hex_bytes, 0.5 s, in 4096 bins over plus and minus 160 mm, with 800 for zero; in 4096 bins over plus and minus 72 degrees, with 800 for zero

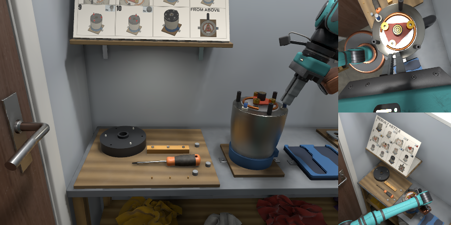R 330 227 623, -33 94 4, 14 0 99, 9. Base. Camera 451, 1 41 91, 100 -3 0

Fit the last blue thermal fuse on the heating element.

7EB7FE844800800800F10800800800
